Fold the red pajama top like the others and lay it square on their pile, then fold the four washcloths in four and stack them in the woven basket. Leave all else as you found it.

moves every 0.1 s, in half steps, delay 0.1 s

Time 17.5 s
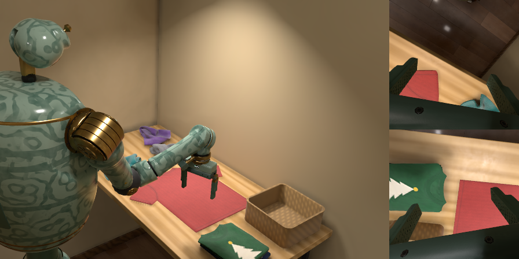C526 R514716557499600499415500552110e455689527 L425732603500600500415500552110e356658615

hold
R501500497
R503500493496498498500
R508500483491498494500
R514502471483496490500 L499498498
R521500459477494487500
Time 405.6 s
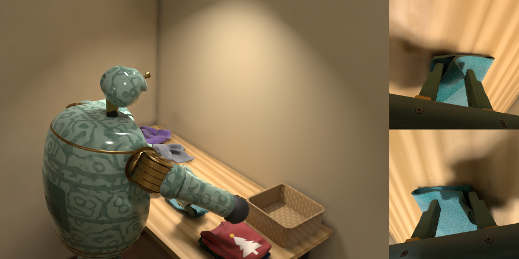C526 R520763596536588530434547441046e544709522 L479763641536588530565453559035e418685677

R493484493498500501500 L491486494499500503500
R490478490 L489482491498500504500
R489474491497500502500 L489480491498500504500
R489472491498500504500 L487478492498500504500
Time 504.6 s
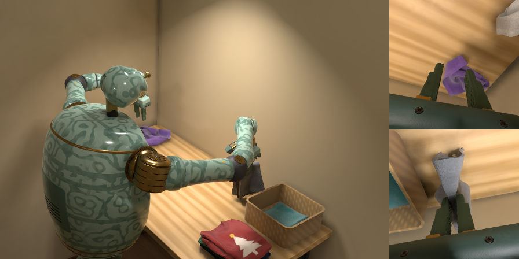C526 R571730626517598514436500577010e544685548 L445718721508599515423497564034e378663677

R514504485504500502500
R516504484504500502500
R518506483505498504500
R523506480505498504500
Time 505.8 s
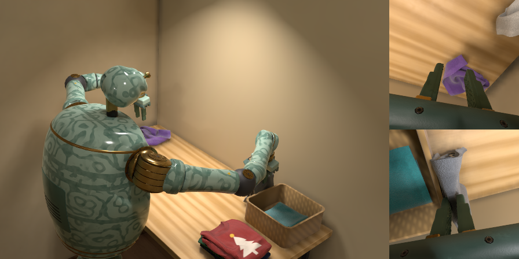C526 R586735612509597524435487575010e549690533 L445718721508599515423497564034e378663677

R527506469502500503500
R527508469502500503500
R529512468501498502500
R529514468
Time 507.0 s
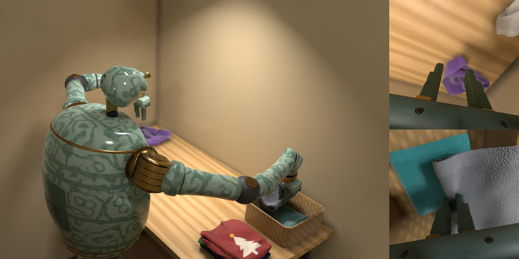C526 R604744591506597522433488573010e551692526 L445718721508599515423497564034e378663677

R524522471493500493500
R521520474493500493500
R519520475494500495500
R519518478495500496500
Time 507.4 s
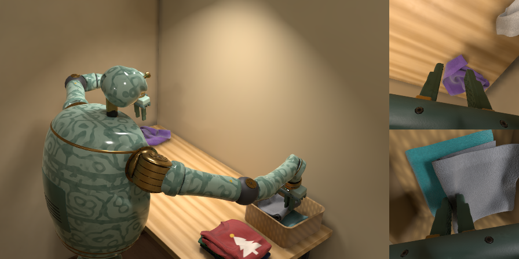C526 R609749585511598517432495573010e550693526 L445718721508599515423497564034e378663677

R516514482497500495500
R515512483497500495500
R512510482
R510508486498500497500
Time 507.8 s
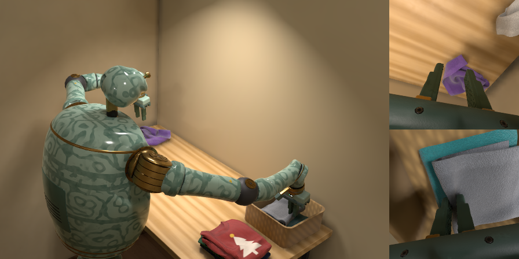C526 R613753580514598514432499574010e550693526 L445718721508598515423497564034e378663677

R509506489
R505504494
hold
hold
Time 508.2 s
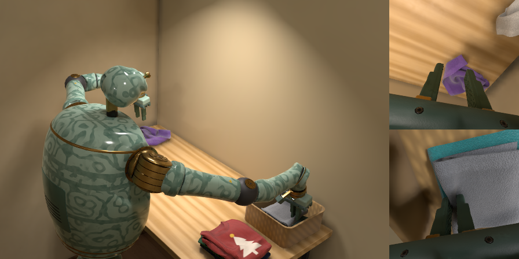C526 R615755578515598513432501573010e550694526 L445718721508598515423497564034e378663677

hold
hold
R498498497
R498500494497500499500
R497502492
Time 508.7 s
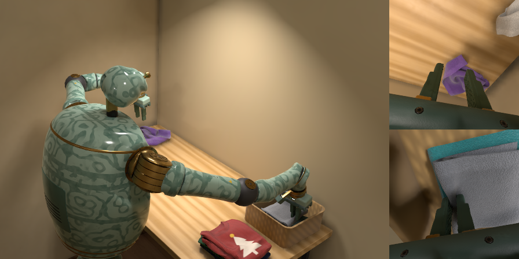C526 R615755578515598513432501574010e550694526 L445718721508599515423497564034e378663677

R497500495
hold
R499500498
R499500498
hold
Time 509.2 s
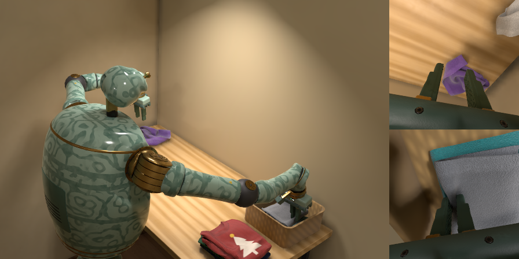C526 R615755577515598512432502574010e550694525 L445718721508599515423497564034e378663677

R499498498500500500520 L499498498500500500506
L497500499500504500500
L497504502502510499500
L498506504503514501500
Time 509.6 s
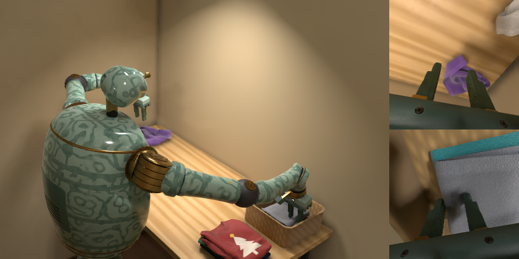C526 R615755577515598512432502574030e550694525 L445718721509598515425497566040e377663677

L497506502503516501500
R500498500 L497506502503516501500
R499494498 L496508505503518501500
R499490498 L495508506504522502500
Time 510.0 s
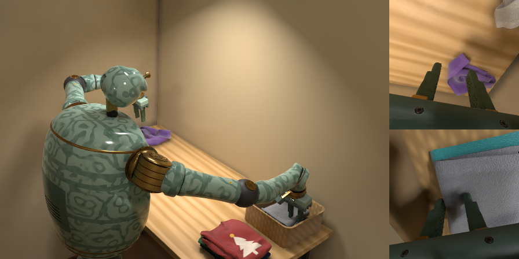C526 R615755577515598512432502574030e550694525 L444720722510598516434495575040e376664676

R500490500 L495510506506524501500
R500488500 L496510505504526499500
R499488498 L495512506504528502500
R501486497499500503500 L496512508506530501500
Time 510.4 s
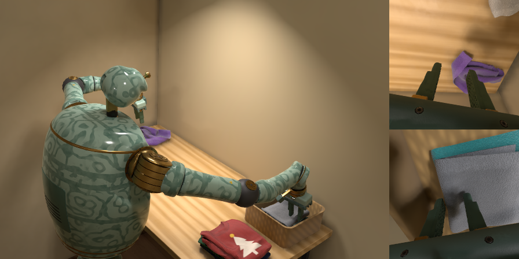C526 R615753577515598512432502574030e550693524 L443722723513598517449491586040e375666676

R499484498 L496512508506532501500
R497484499 L493514507506534501500
R499484498 L493516507507536503500
R499482498 L494514509507536503500
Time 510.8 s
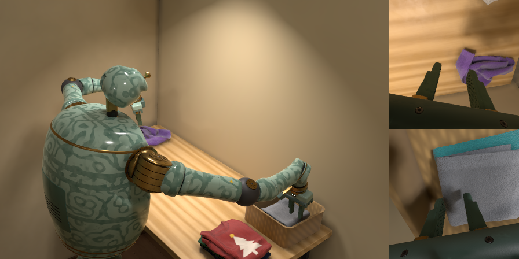C526 R614750577514598511432501574030e551692524 L442726725516597518473487595040e373667676

R499482498 L496514508507534500500
R498480497 L496514508509532499500
R496478498 L494512509510530500500
R498480497 L494512509511530502500
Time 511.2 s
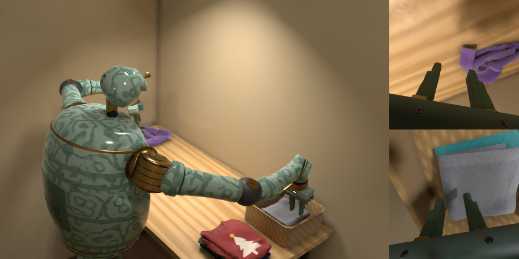C526 R614746576514598511432501574030e552691522 L442729727520596519498481598040e372669675

R499482498499500503500 L496514508511530502500
R496480498499498503500 L496514508512530499500
R494480499498496501500 L497512509512530499500
R493480497497496502500 L496512508510530500500
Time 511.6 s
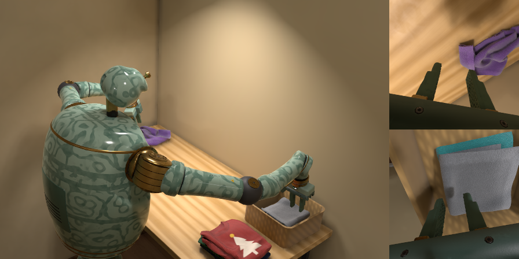C526 R614741576513599511432500573030e552689521 L441732729525594523521472594040e370670674

R492480498497496502500 L496512508510530500500
R490480500498496501500 L496514508512528499500e494500499
R490480500498496501500 L497512507513528501500e493498497
R490482500498496501500 L497512507513530501500e497502499
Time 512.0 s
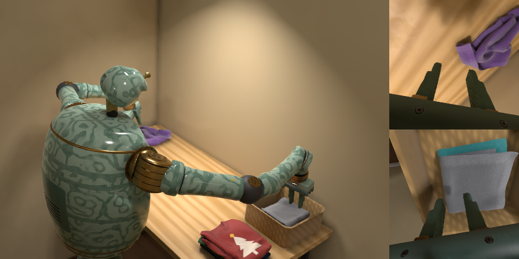C526 R612737576511599510429501571030e553688521 L440736731530592524541465584040e368671674

R489482498497496502500 L497514507510530500500
R487482499497494502500 L496514508510530500500
R486482500 L496514508512530499500
R486482500498496501500 L497514507513528501500
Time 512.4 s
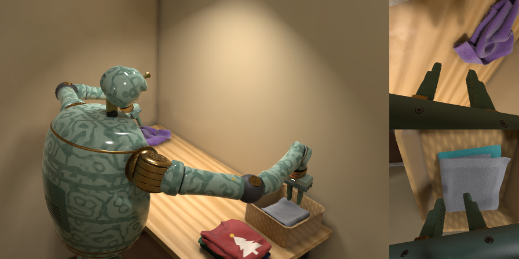C526 R609733576510599508427502568030e553687520 L439739733535590525560458569040e368672673

R487484499497496502500 L497512507513528501500
R486486500498496504500 L498512508514526500500
R486486500499494503500 L496514508516526501500
R486486497498494501500 L496514508514526503500
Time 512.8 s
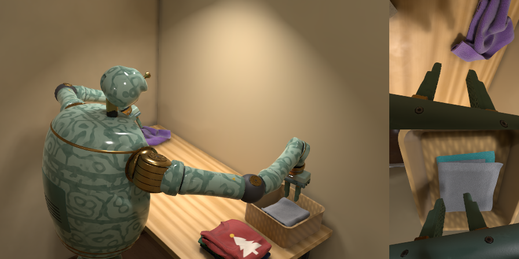C526 R606730576508599507425501566030e553686519 L439742735540588527572452550040e367673673

R486486497497494502500 L497514507513526501500
R486486500498492504500 L499514506514526500500
R484488501498492504500 L499514506514524500500
R482490498497492502500 L497512507513522501500
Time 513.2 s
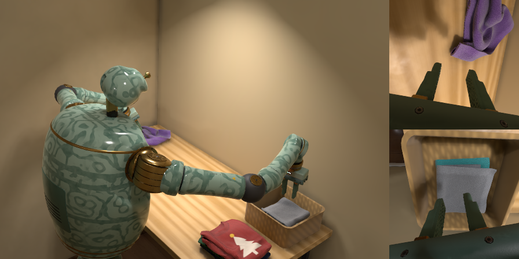C526 R603727576506600506421501561030e554685518 L439745737545585527581448529040e367674673

R482490498497492502500 L497512507510522500500
R481488501498492504500 L499510506510520500500
R481488501498492504500 L499510503510518500500
R483490500497492502500 L499510503510516500500
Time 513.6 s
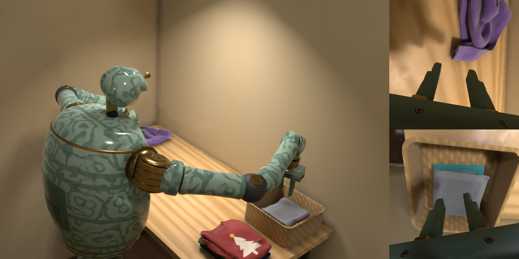C526 R599725576504600504417501556030e554684517 L439748738549583527584447511040e367676673

R484492499497494502500 L498508504508516502500
R486492500497494502500 L499506503507514500500
R486494500497494502500 L498506501506512498500
R486494500499496503500 L498504501504510499500
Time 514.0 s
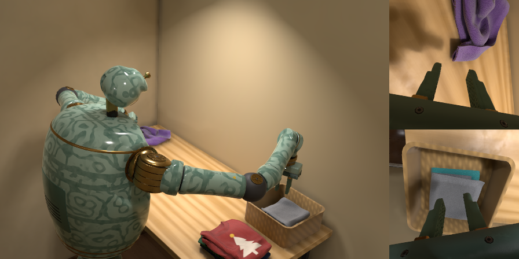C526 R596723577502600502414501552030e554683517 L439750739552581527585447498040e368677673

R487494499499496503500 L498504501504508502500
R489496498498496501500 L500502500503504501500
R490496500498496501500
R490496500498496501500
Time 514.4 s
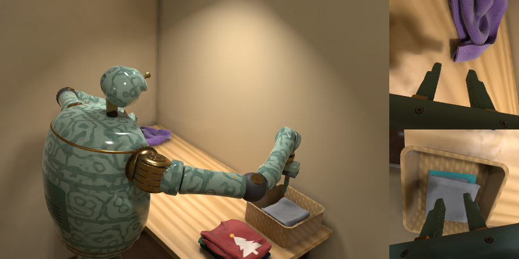C526 R594722577501600501413500549030e554683516 L439751739553581526585447493040e368677673

R493498500
hold
hold
R497498499 L505504504499498498488
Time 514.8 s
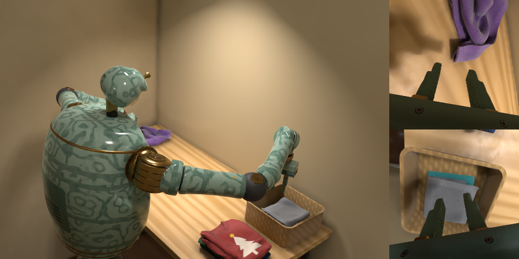C526 R593722577500600500412500548030e554682516 L439751739553581526585447493040e368677673

L511508509499496496500
L517510515500494493500
L521512517500492493500
L523514516499492491500
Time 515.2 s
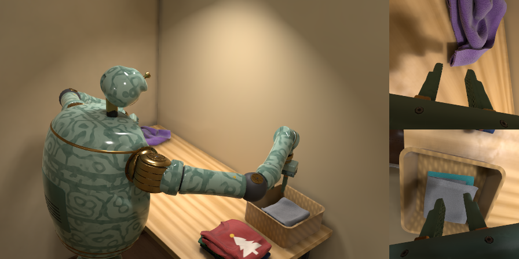C526 R592722577500600500412500548030e554682516 L441753742555579527583444496028e371679674

L521514517497492492500
L517510515498494494500
L514508510501494494500e518504505
L506504505
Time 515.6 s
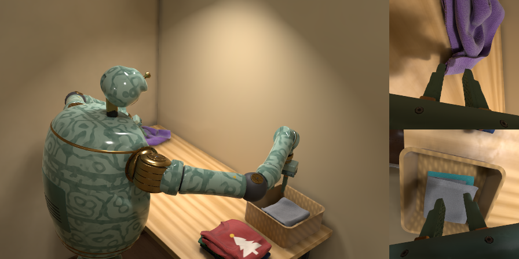C526 R592722577500600500412500548030e554682516 L446756745558576529580439501028e376683676

hold
hold
hold
L501504502
L503508505
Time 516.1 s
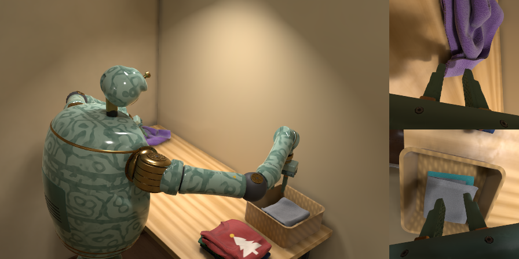C526 R592722577500600500412500548030e554682516 L447756746558576530579439502028e378683676

L507512507
L508514509
L512516507
L512514507500500500500
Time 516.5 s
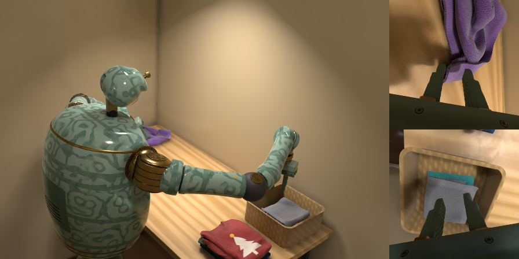C526 R592722577500600500412500548030e554682516 L448760748558576530579439502028e381685676

L509510503e512520499
L507508503
L504504502
hold
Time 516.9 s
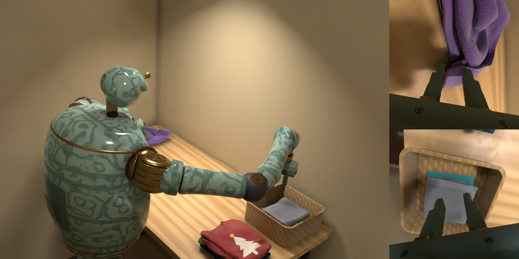C526 R592722577500600500412500548030e554682516 L451762749558576530579439502028e385689676

hold
L500498500500500500472
hold
hold
L499500498
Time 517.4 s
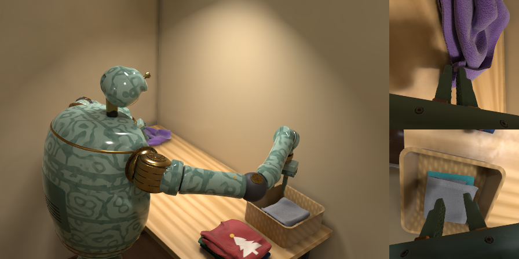C526 R592722577500600500412500548030e554682516 L451762749558576530579439502004e385689676

hold
hold
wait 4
R496496498503496501500 L499488498497498499500
R492494498506494501500 L499476496
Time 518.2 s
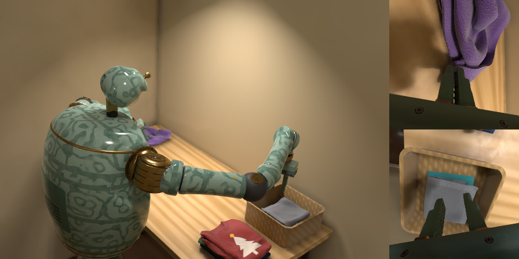C526 R592722577500600501412500547030e554682516 L451762749558576530579439503004e385689676

R488492496506494501500 L497470492497496499500
R486490497507492500500 L496468491496494501500
R484490499509490499500 L498462489496494501500
R484490499510490500500 L500458490493494500500
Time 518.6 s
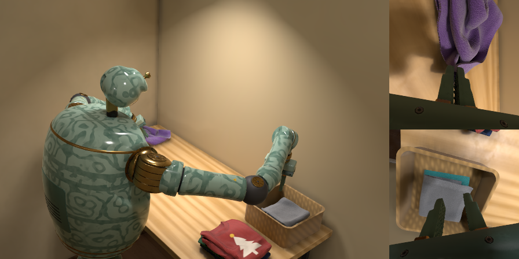C526 R590720577500600506409498542030e555683512 L450755747556577530579439507004e381685677

R482490498512490499500 L502454489493494500500
R478490500512488499500 L503450486494494502500
R478488500513488501500 L506446484496492501500
R477488501514488503500 L508442483497492502500
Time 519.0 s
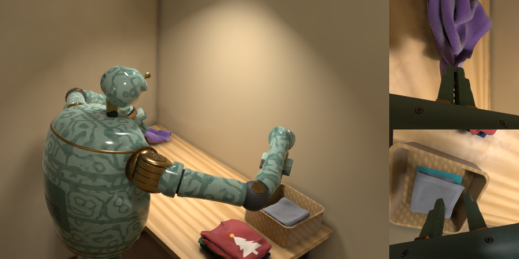C526 R586718577500599514406495534030e554684507 L451745745554579529579440514004e377679676

R475490502514488503500 L513438479498492504500
R475490505514488503500 L516434477498490504500e490470500
R473490506514488503500 L518434473496490505500
R471488508516486501500 L520434469496490505500
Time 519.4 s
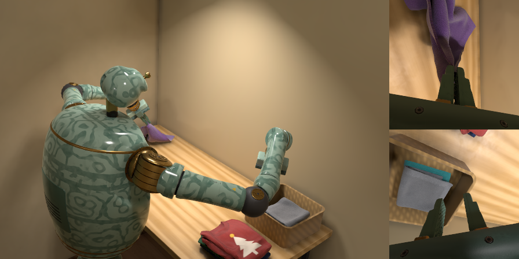C526 R580716578497597525403490524030e554686502 L454731740550581531580443520004e373673676

R470488509516486501500 L524434467498490504500
R472490509517486503500 L527434465498490504500
R472492509517486503500 L527436465495490503500
R472492509516486501500 L527438465495490503500
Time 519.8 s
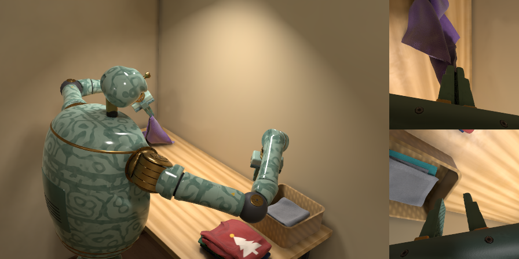C526 R574714580492593536402487512030e553689498 L459717732544583533580446527003e373669675

R474492508516488501500 L526440463498490504500
R474492508514488503500 L526440460497490502500
R475492510514488503500 L528442459494490502500
R477492509516490501500 L528442459494490502500
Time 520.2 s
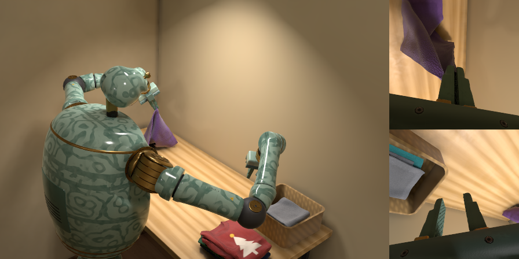C526 R568712582487588545401485501030e551691494 L464703724540585534579449535003e376665676

R477494509516490501500 L528444456495490503500e528468505
R477492509514490503500e495504493 L529444454495492503500e529464504
R477492509514490503500e494514492 L531444453494492502500
R478496507516490501500 L533448453494490502500
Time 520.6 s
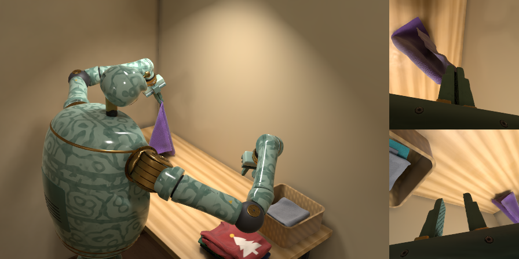C526 R563711584482583553402484491030e550693492 L471691714536587533577452542003e382658677

R480494509516490501500 L535448452496490501500
R480492509516490501500 L533448449496490501500
R477492509516490501500 L533452449494490502500
R477494509514490503500 L534456450494492502500
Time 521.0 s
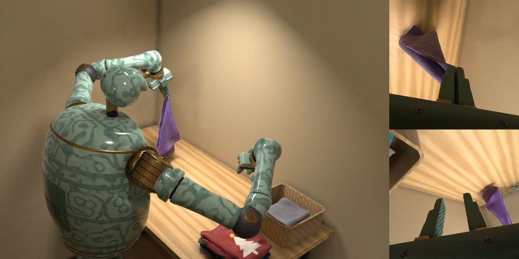C526 R559709586477576561403485482030e548697491 L478680703532589533574455550003e390651677

R480494509514490503500 L534458447494492502500
R478494510516490501500 L534460447494490502500e541456486
R475494510514492500500 L536462446496490501500e544452482
R478494510514494500500 L535464445496490501500
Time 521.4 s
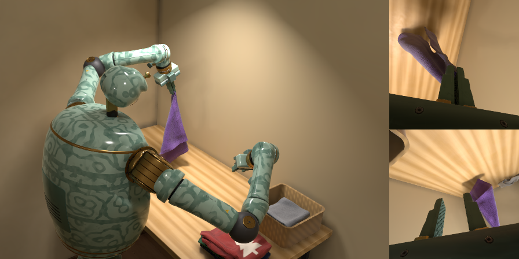C526 R554708589471568567405487473030e546701490 L486671691529591531571458557003e399642675

R478494510514492500500 L535466445496488501500
R478494510514492500500 L538468445497488499500
R479494512514494500500 L539470444496488498500
R479494512514494500500 L537472444494490499500
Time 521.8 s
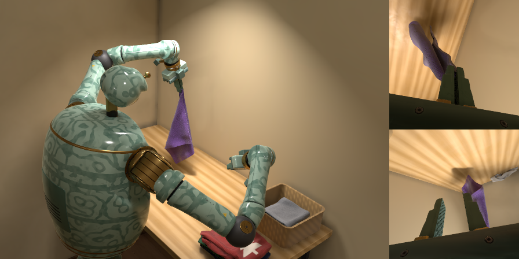C526 R549707591468561573406491466030e544705489 L494663679526591531565460564003e409632670

R480494509514494500500 L533476446496490501500
R481494508514494500500 L532478451497490499500
R482496510513496501500 L532480454497492499500
R484496508510496500500 L528484456497492499500
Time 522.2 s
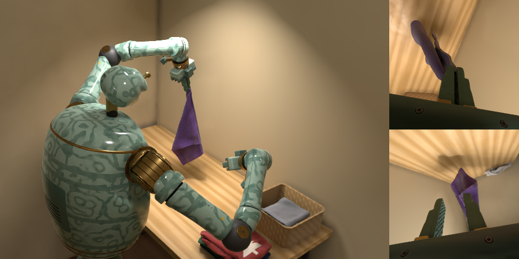C526 R545706594465553577408495461030e542709490 L502658667523592530560462570003e419625664

R486496507509496499500 L525486459497492499500
R486496507510496500500 L523488463497494499500
R487498506507496500500 L521490466497496499500
R489498505507496500500 L519490470499496498500
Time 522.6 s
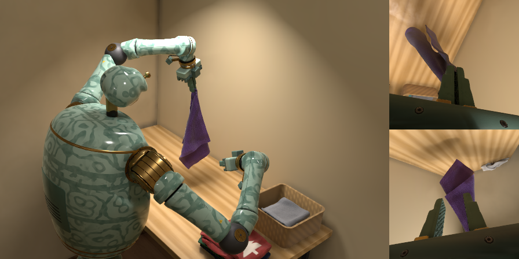C526 R542706596462547580409498458030e540713490 L507656658521593530557463574003e426621658

R492498506 L515492475499496498500
R492498503504498499500 L511494480497496499500
L508496490
R498498501
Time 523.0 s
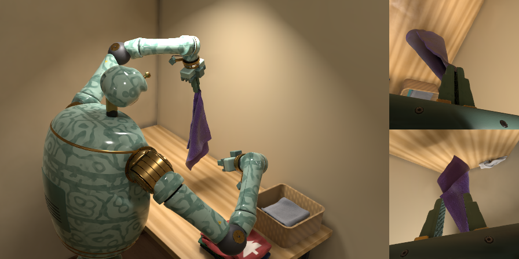C526 R540706597461544581410500456030e539714491 L511654654521593529554464576003e430619654

L499500498
hold
hold
hold
